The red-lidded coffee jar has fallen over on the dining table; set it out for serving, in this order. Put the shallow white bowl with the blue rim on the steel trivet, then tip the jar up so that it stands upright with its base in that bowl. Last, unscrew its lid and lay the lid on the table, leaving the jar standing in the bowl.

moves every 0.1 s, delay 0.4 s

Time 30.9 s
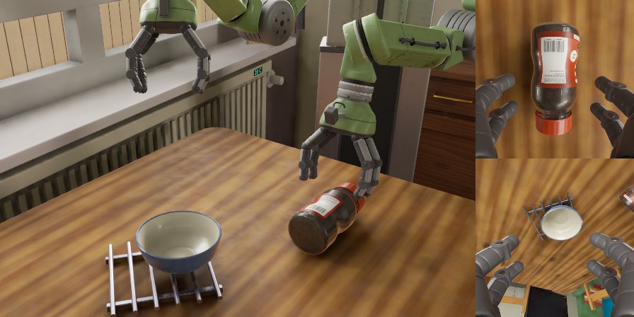C526 R470566457499592461600500496081t518451646i518548646m482548646r482451647e513553528 L543612456482596477421500561093t518554647i518446647m482446647r482554647e616559516

L500508499t500496500i500507500m500507500r500493500
L500505500t500502500i500496500m500496500r500504500
L500501500m500497500
Lr500504500
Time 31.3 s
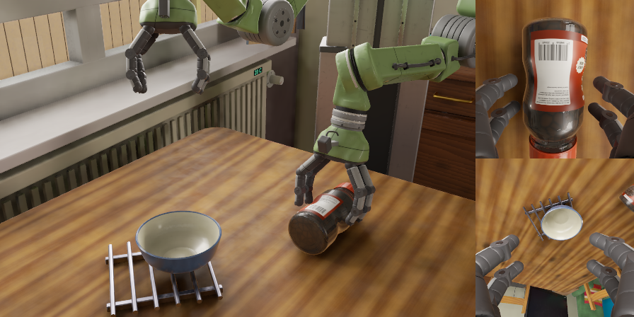C526 R470566457499592461600500496081t518451646i518548646m482548646r482451647e514553528 L540624453482596477421500561082t518550647i518452647m482452647r482548647e613561514

Lt500496500i500503500m500503500r500501500
Lt500490500i500510500m500509500r500501500
Lt500486500i500511500m500511500
Lt500501500i500511500m500511500
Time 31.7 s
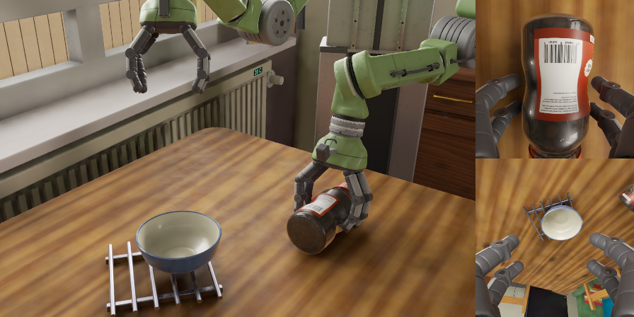C526 R470566457499592461600500496081t518451646i518548646m482548646r482451647e514553528 L540626452482596477421500561084t518551647i518451647m482451647r482550647e613561513

Li500501500m500502500
Lt500490499i500518497m500519497r500478499
Lt500472495i500537489m500537489r500457493
Lt500460489i500550478m500551478r500443482
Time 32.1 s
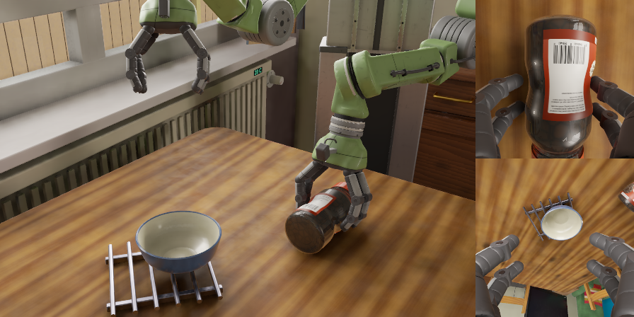C526 R470566457499592461600500496081t518451646i518548646m482548646r482451647e514553528 L540625452482596476421500561069t518543647i518458647m482457647r482553647e613561514

Li500548479m500551478r500445483
Lt500463490
Lm500552478
hold
